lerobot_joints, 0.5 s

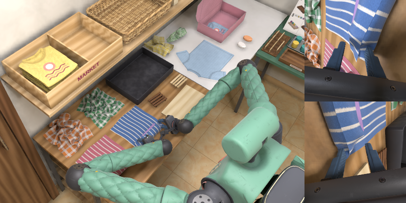R joints 71 53 -108 134 5 -76 7, 623 -168 838, 77 5 -64, 64 5 77, 39. L joints 82 27 -118 129 18 -93 29, 616 18 842, 76 5 -65, -65 -4 -76, 39. Torso joints 697. Base. Camera -25 700 2474, 39 -46 -80, -73 -68 4
{"right_j1.pos": 71.0, "right_j2.pos": 52.9, "right_j3.pos": -108.1, "right_j4.pos": 134.1, "right_j5.pos": 5.3, "right_j6.pos": -76.0, "right_j7.pos": 7.2, "right_grip.pos": 35, "left_j1.pos": 82.3, "left_j2.pos": 27.4, "left_j3.pos": -118.2, "left_j4.pos": 128.7, "left_j5.pos": 17.8, "left_j6.pos": -92.8, "left_j7.pos": 28.6, "left_grip.pos": 35, "t1.pos": 697.2, "forward.pos": 0.0, "left.pos": 0.0, "turn_left.pos": 0.0}

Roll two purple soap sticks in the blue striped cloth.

{"right_j1.pos": 71.9, "right_j2.pos": 52.7, "right_j3.pos": -108.6, "right_j4.pos": 133.5, "right_j5.pos": 5.8, "right_j6.pos": -75.4, "right_j7.pos": 7.4, "right_grip.pos": 35, "left_j1.pos": 82.5, "left_j2.pos": 27.7, "left_j3.pos": -118.0, "left_j4.pos": 128.2, "left_j5.pos": 18.1, "left_j6.pos": -92.1, "left_j7.pos": 28.1, "left_grip.pos": 35, "t1.pos": 696.6, "forward.pos": 0.0, "left.pos": 0.0, "turn_left.pos": 0.0}
